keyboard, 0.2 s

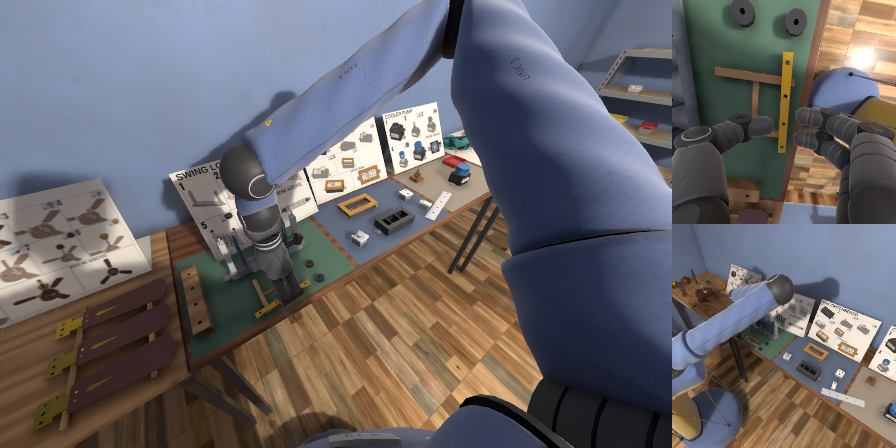R -148 531 338, 0 100 0, 63 0 -77, 24, tips 0 -24 159, 15 22 160, -15 23 160. Base. Camera 590, 0 66 75, 100 0 0

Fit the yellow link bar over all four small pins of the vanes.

> f14
